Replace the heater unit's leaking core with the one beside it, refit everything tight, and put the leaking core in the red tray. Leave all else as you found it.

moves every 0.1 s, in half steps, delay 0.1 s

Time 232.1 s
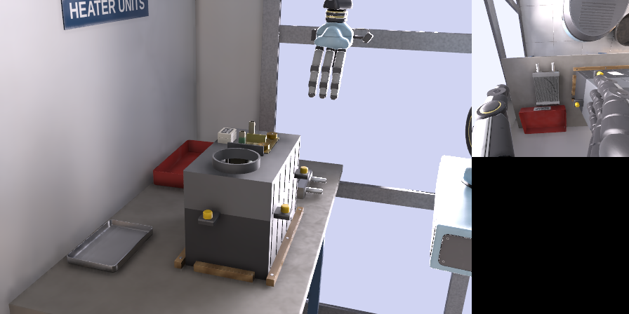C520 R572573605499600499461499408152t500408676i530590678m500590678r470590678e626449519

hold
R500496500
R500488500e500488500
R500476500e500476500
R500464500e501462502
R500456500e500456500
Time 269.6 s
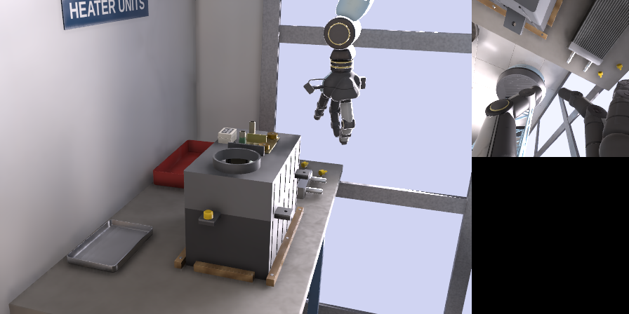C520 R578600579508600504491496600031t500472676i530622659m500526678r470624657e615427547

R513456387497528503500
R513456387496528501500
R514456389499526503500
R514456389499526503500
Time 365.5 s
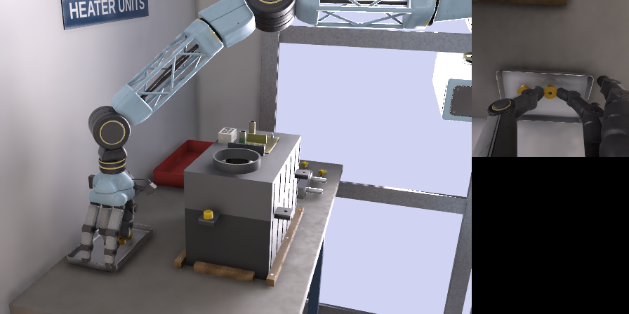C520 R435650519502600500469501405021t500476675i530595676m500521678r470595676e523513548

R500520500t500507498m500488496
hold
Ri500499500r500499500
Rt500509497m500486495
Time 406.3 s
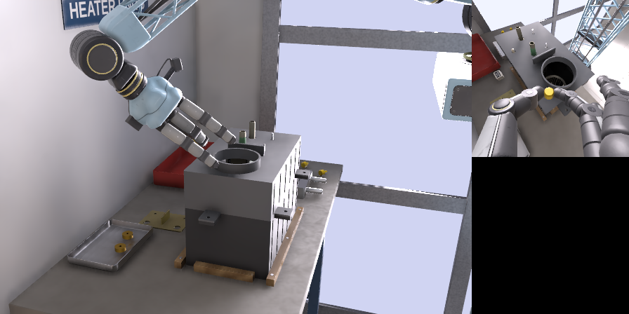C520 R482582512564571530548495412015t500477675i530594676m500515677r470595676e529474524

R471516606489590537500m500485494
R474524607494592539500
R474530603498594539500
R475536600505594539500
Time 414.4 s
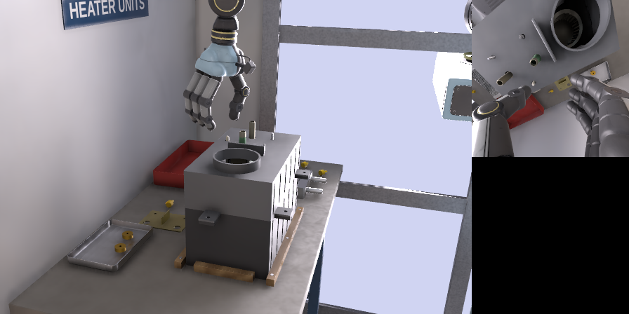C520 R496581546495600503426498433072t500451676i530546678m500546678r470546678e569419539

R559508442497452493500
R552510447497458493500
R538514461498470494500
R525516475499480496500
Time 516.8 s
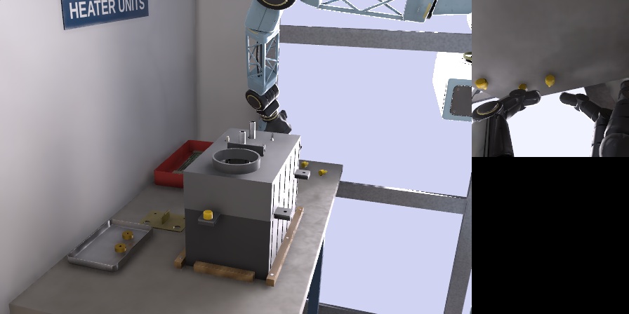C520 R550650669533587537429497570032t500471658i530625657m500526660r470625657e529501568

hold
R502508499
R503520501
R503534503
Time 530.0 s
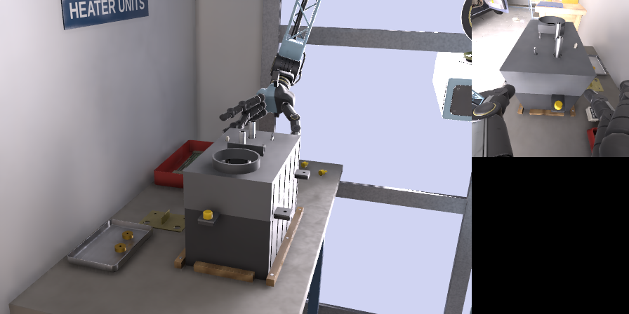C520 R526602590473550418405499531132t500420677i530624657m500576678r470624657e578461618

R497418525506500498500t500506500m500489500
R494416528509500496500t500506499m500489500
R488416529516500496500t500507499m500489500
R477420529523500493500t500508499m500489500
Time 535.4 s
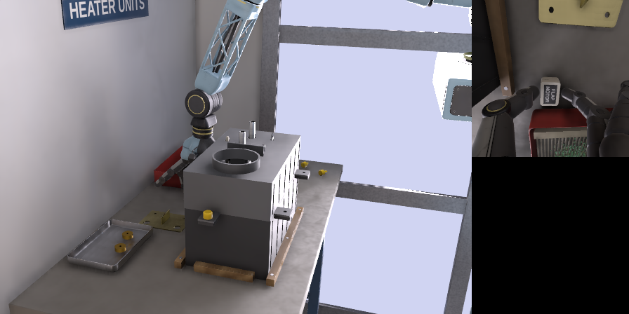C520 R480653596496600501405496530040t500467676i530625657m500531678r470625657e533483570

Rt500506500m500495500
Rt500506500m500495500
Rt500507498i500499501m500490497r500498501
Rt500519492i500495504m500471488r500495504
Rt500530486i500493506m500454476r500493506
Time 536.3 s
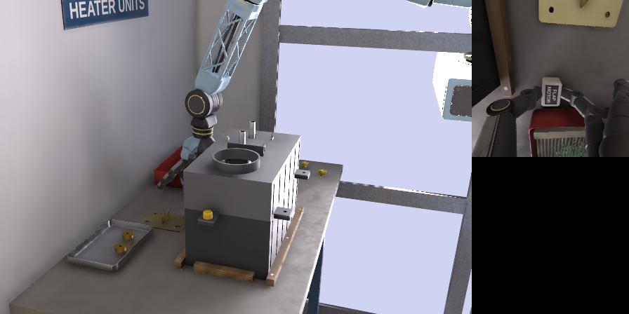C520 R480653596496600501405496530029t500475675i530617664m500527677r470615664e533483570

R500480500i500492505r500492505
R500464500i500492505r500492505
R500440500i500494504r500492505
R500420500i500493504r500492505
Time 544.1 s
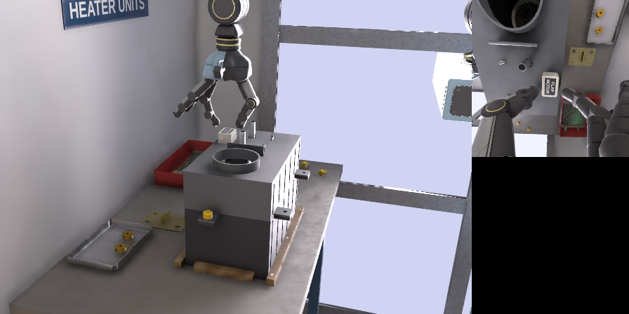C520 R500586559500600500405500530040t500467676i530624657m500530678r470624657e564423540

Rt500512500m500489500
Rt500508500
Rt500508497i500498502m500487495r500498502
Rt500501500i500501500m500499500r500501499
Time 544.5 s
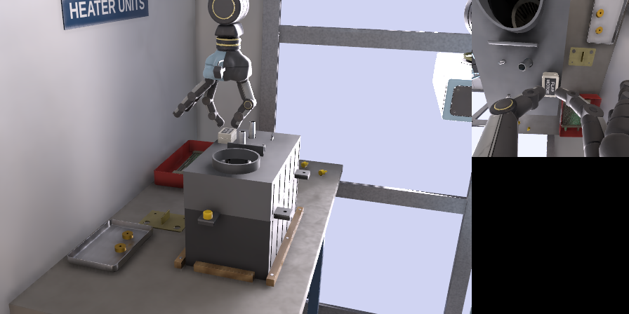C520 R500586559500600500405500530016t500479676i530624657m500518678r470624657e564423540

Rt500503501m500498501r500501499
Rt500506498i500499501m500492497r500499501
Rt500520491i500495504m500470485r500494505
Rt500501500i500501499m500501501r500501500
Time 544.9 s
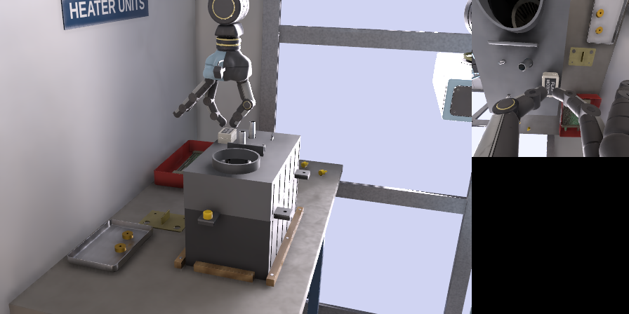C520 R500586559500600500405500530002t500484674i530624658m500510675r470624658e564423540

Rt500504499i500501499m500496499r500499500
Rt500500501i500492506m500502502r500492506
Rt500497502i500501499m500507503r500502498
Ri500503497
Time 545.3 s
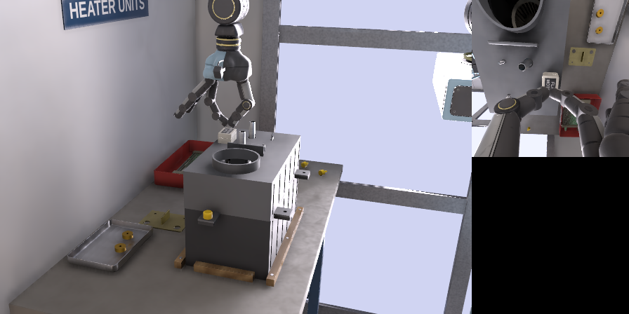C520 R500586559500600500405500530000t500486674i530619662m500508675r470618662e564423540

hold
Rr500503498
R500504500
R500510500
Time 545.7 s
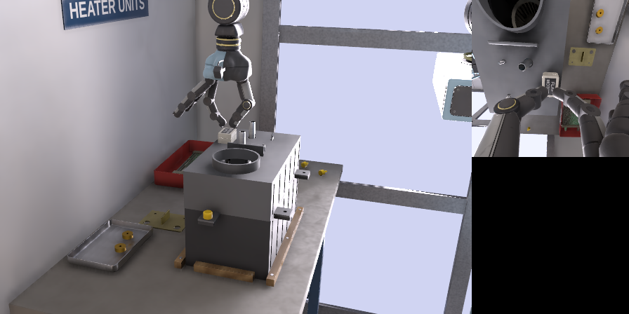C520 R500586559500600500405500530007t500484676i530624657m500514678r470625656e564423540

R500518500
R500522500
R500522500
R502526499
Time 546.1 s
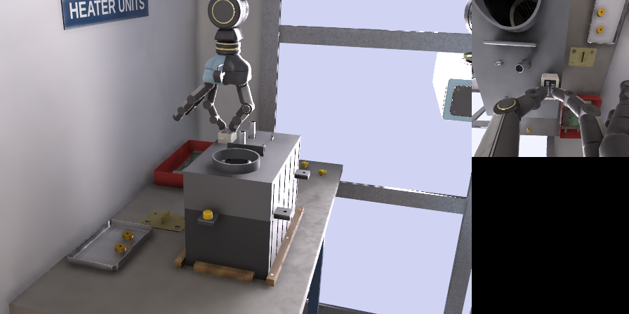C520 R500589559500600500405500530008t500482676i530624657m500513677r470625657e563425540

R502532499t500502499m500501501
R502536499t500507497i500497503m500493498r500498502
Rt500514495i500494505m500482494r500495505
Rt500523490i500493506m500469485r500492506
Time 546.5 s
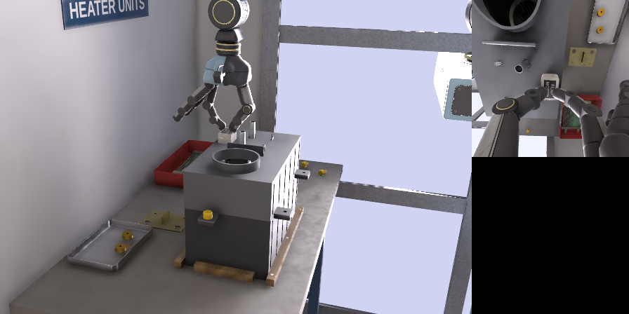C520 R500589559500600500405500530006t500483675i530623658m500513675r470624658e562425540

R496532501t500530485i500492506m500462476r500492507
Rt500525488i500492506m500470481r500492506
Rt500522491i500492506m500475485r500492506
R493520503t500519492i500496503m500478487r500496503
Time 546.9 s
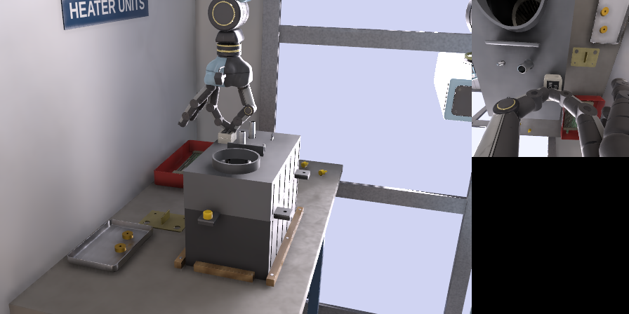C520 R501590559502600499405502530000t500487672i530614666m500504673r470614666e561426540

R493506503t500508498i500504497m500493497r500504497
R493482503t500494502i500512491m500511503r500511492
R492452501t500490503i500513490m500517505r500511491
R472442500501500504500t500491502r500509492
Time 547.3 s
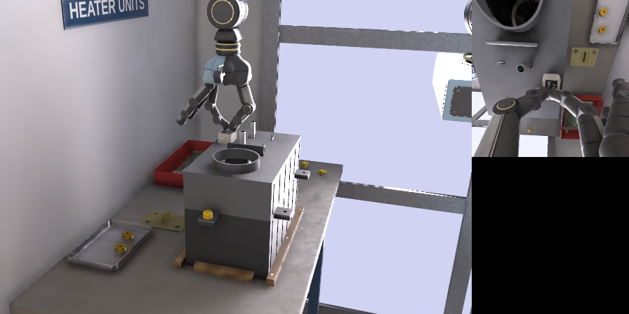C520 R500588559501600499405501530001t500484674i530619662m500508674r470618663e563425540

R438464501502500506500m500510503
R404504502502500506500m500504501
R386530500502500506500t500499500
R392548500502500506500
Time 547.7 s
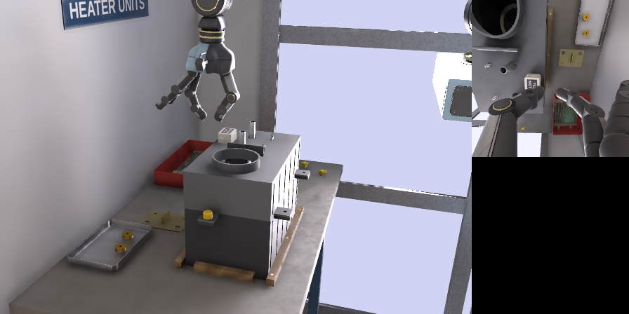C520 R486583559498600501405498530021t500476676i530624657m500521678r470624657e562425539

R401564500502500506500
R416584501502500506500
R431600499500500506500
R450610498500500506500
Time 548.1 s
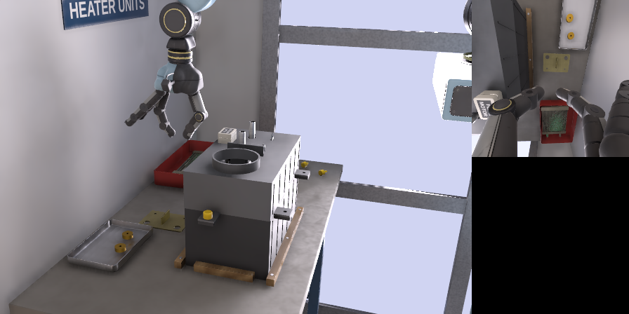C520 R467597559496600502405496530022t500477676i530624657m500521678r470625657e548440539

R464616501
R475622501501500504500
R481624501
R488622498
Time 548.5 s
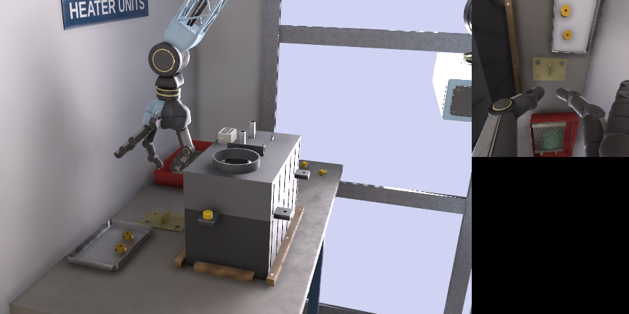C520 R460620560494600502405494531022t500476676i530624657m500521678r470625657e536459540

R494616500
R498598501
R500570500
R499540498
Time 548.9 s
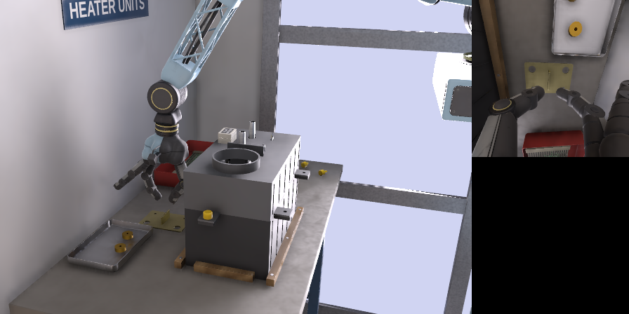C520 R458642560494600502405494531022t500476676i530624657m500521678r470625657e529477541

hold
hold
hold
hold
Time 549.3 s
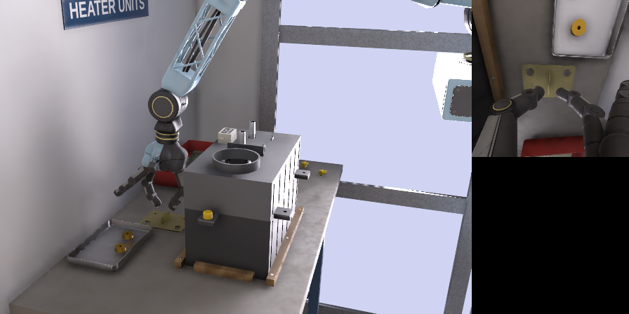C520 R458645560493600502405493531022t500476676i530624657m500521678r470625657e527481542

R500518500
R500534500501500502500
R503546501
R500540500
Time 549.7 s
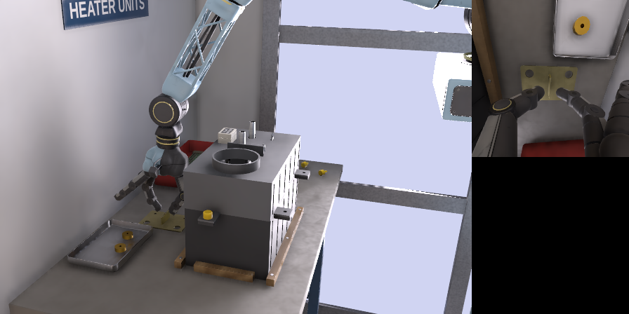C520 R458649560493600503405492531022t500476676i530624657m500521678r470625657e527484542

R500524500
R500510500
hold
hold
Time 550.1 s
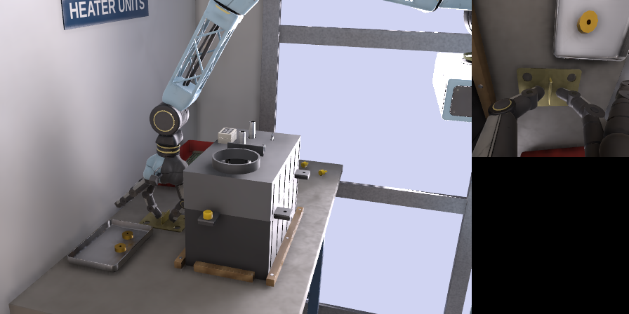C520 R458654560493600503405492531022t500476676i530624657m500521678r470625657e526488542

hold
Rt500503500m500497500
Rt500504500m500495500
Rt500504500m500495500
Rt500504500m500495500
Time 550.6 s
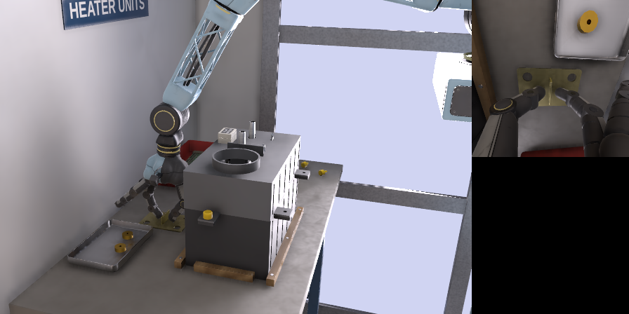C520 R458654560492600503405492531016t500479676i530624657m500518678r470625657e526488542

Rt500504500m500495500
Rt500504500m500495500
Rt500504500m500495500
Rt500504500m500495500
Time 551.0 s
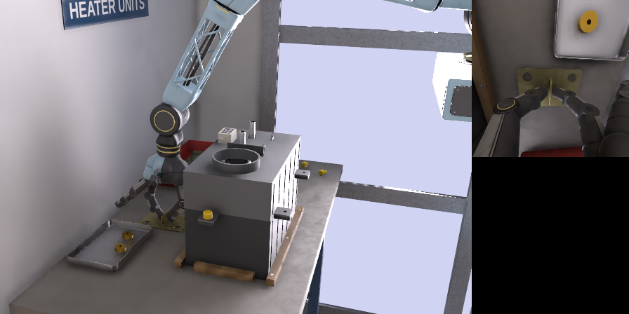C520 R458654560492600503405492531006t500483676i530624657m500513678r470625657e526488542

Rt500504500m500495500
Rt500504500m500500499
R500492500t500503499m500494497r500499501
R500476500t500509496i500497503m500483492r500495504
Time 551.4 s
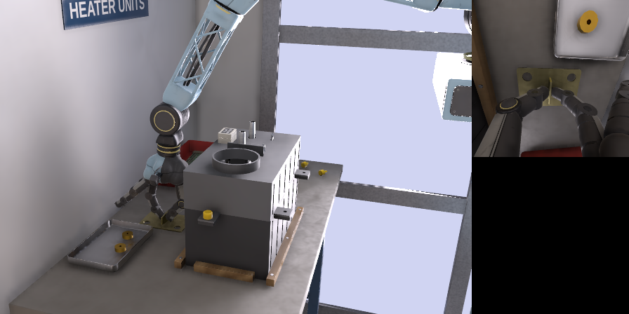C520 R458654560492600503405492531001t500486676i530624657m500511678r470625657e526488542

R500452500t500515492i500493506m500472486r500493506
R500430500t500517491i500491508m500472485r500492506
R500408500t500518491i500492506r500492506
R503390501i500491506r500492506
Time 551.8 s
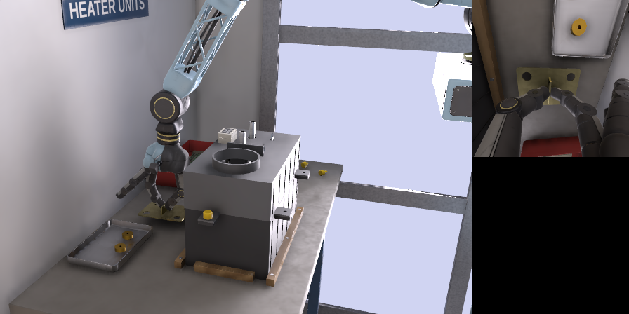C520 R458643560492600503405492531000t500487675i530618663m500508677r470617663e527481542

R506378500500504500500i500494504r500492505
R508374499499506498500i500498501r500492505e538406481
R512376497499510498500r500492505
R514378499499512498500r500492505
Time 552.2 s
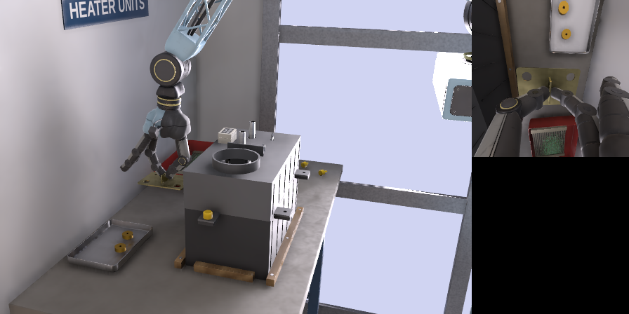C520 R459619559492600503406492533000t500487675i530604673m500508677r470607669e534463539

R523378499500518500500r500492504
R529378497499522498500i500505497r500492504
R539382495499530498500
R551390493499538498500r500496502
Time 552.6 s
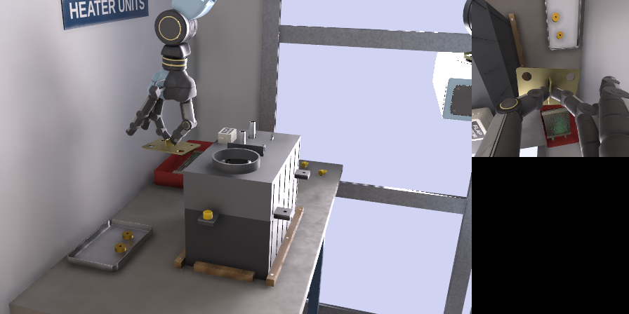C520 R464595559492600503411492545000t500487675i530604673m500508677r470598675e545444535

R566400493499550498500
R582414491499562498500
R599436489499574498500
R613464487499582498500
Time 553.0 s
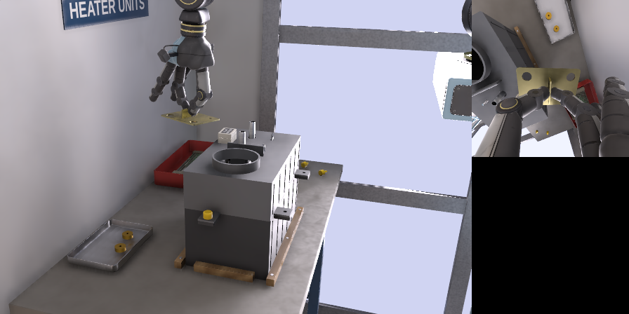C520 R478576557494600505434492574000t500487675i530608671m500508677r470595676e558428527

R620486487501588497500
R621500486501592497500
R617510486499590498500
R613518487499586498500
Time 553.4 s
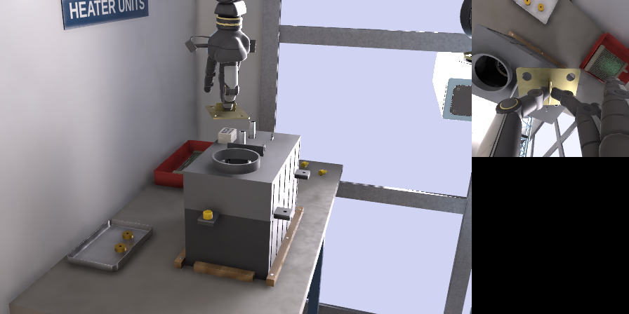C520 R502574554498600507489492599000t500487675i530608671m500508677r470595676e570418515

R592524494499568498500
R558528494499544498500
R527524498501522497500
R511514500
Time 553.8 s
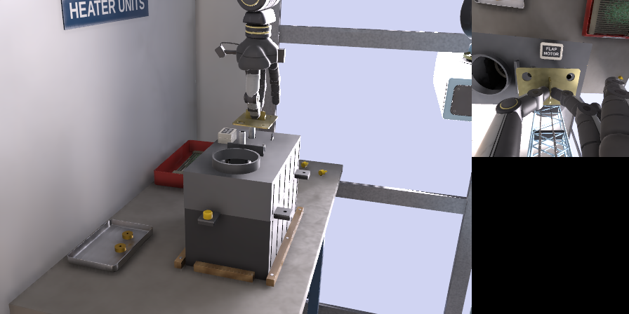C520 R518578553502600506530493595000t500487675i530608671m500508677r470595676e574416509

hold
R502498499
hold
R498500501
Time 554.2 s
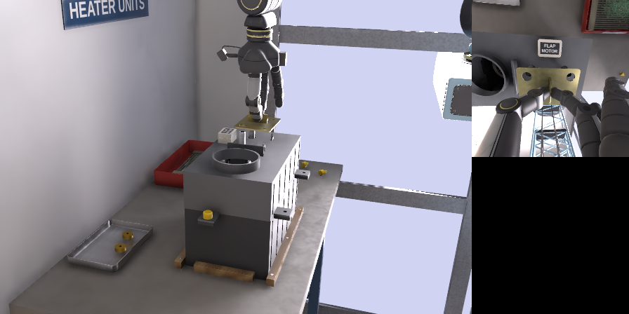C520 R519579553503600507531492595000t500487675i530608671m500508677r470595676e573417508

R498508501501500497500
R498516501502500495500
R498526501500500496500
R498530501
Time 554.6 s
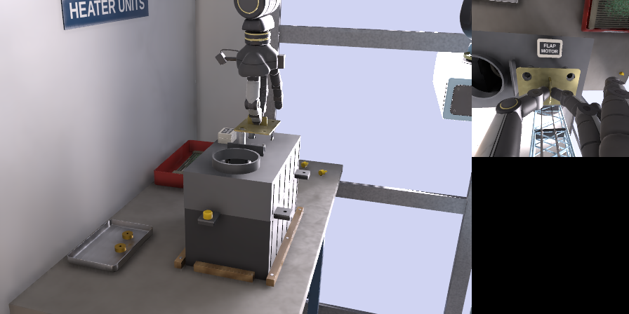C520 R519582553505600508531491595000t500487675i530608671m500508677r470595676e571419507

R501530502
R500528500
R501528497
R500524500
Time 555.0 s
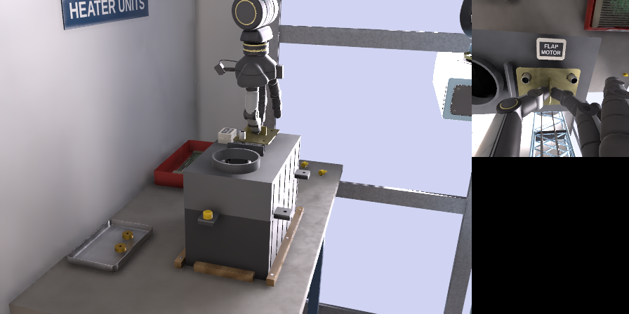C520 R519588552506600507531491595000t500487675i530608671m500508677r470595676e566422508

R501514502
hold
hold
hold
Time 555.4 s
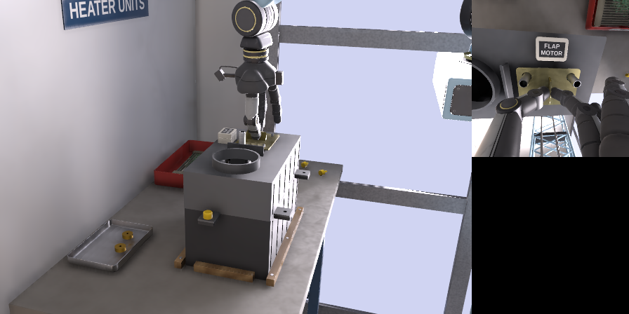C520 R519591553506600508531491595000t500487675i530608671m500508677r470595676e564424509

R500504500
R500510500
R500514500
R500512500
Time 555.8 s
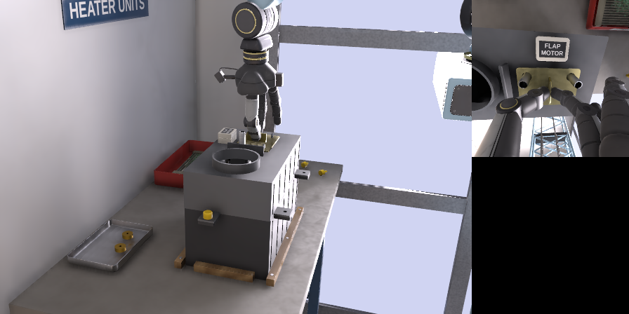C520 R519592553506600508531491595000t500487675i530608671m500508677r470595676e563425509

R500506500
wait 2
Rt500509496m500486494
Rt500499500m500499500
Rm500501500
Rt500499500
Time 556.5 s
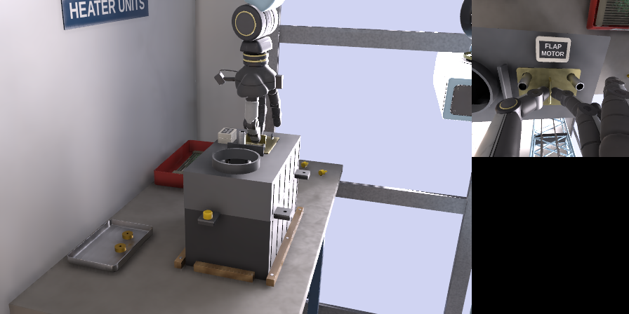C520 R519593553505600508531491595000t500486675i530608671m500510678r470595676e562426509

R501500502
Rt500499500m500500499
Rt500495500i500501499m500505500r500502499
R500496500t500490500i500508494m500511500r500514492
R500484500t500487500i500511492m500514500r500517491
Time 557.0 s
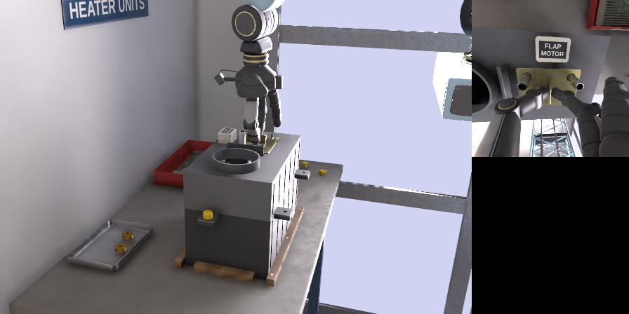C520 R519593553505600507531491595004t500484675i530607671m500512678r470595676e562426509

R500466500t500487500i500511492m500513500r500516490
R500442500500498500500t500488500i500506495m500511500r500516489
R494424496500490500500t500493500i500509492r500512491
R466422485500464500500t500497500i500507494r500509494
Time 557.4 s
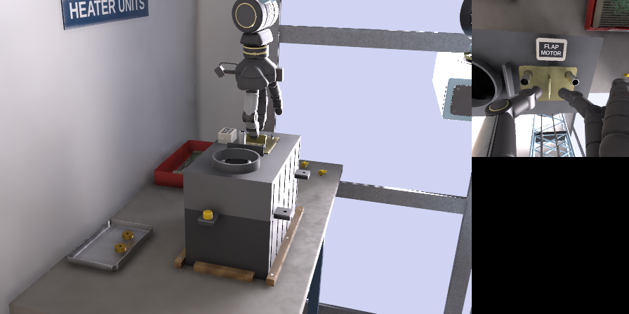C520 R519587553505600507531491595033t500470675i530616664m500527678r470615664e567422508

R438434475499434498500i500507494r500504496e531476503
R418464468499412498500r500502498e503496514
R411494464497404499500r500501499e480510525
R408516463496402500500r500505496
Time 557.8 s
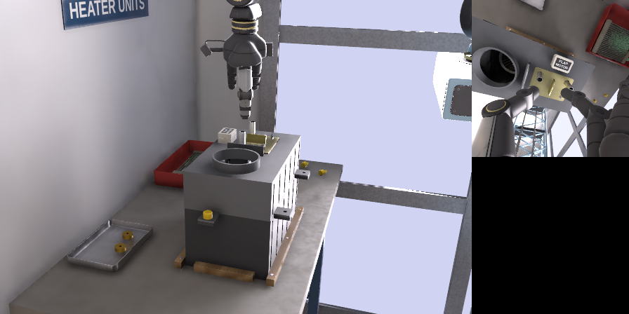C520 R508574548502600508492492599040t500467675i530624658m500531678r470621660e573417509

R406526464496400500500
R408534463497400499500r500502498
R410538463497400499500
R407544461497402499500
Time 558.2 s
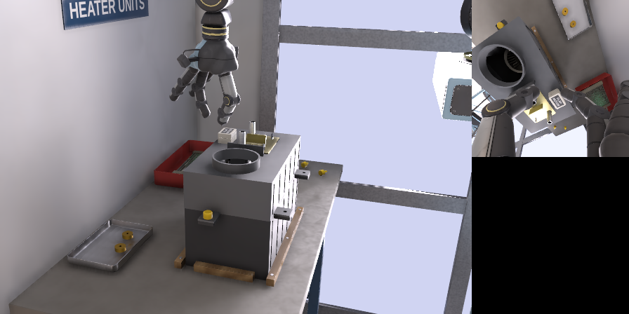C520 R490578541498600506429494571040t500467675i530625657m500531678r470625657e565423516

R406548464496402500500
R408554463497402497500
R408558463497400497500
R407566461497402499500
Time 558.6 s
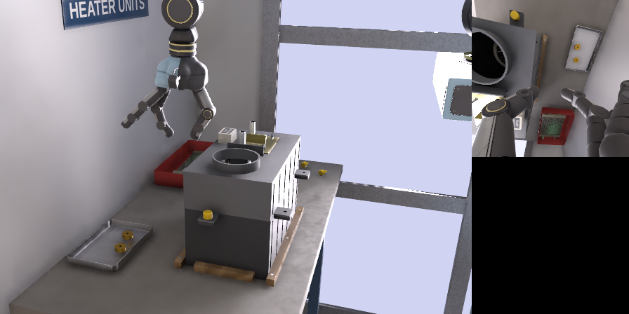C520 R471587533497600502400497509040t500467675i530625657m500531678r470625657e552434525

R410572463499404498500
R415580465499408498500
R420588467499414498500
R429598472499422498500
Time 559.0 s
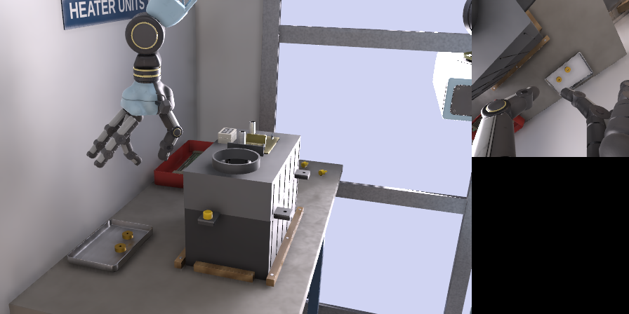C520 R453601526499600500417499444040t500467675i530625657m500531678r470625657e538454532

R437604476500432500500
R448610478500444500500
R460614479501454502500
R473616485501468502500
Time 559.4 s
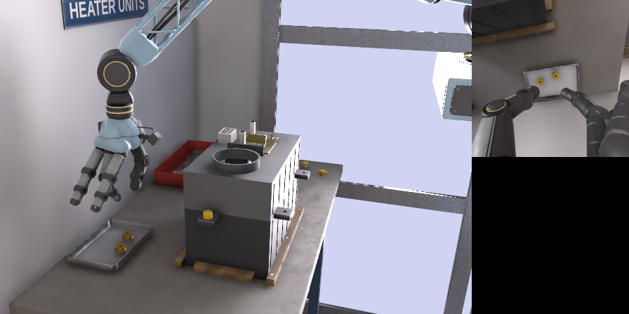C520 R439621521501600500453500411040t500467675i530625657m500531678r470625657e528479535

R484610491501480502500
R491586495499490503500
R497558499
R500526500
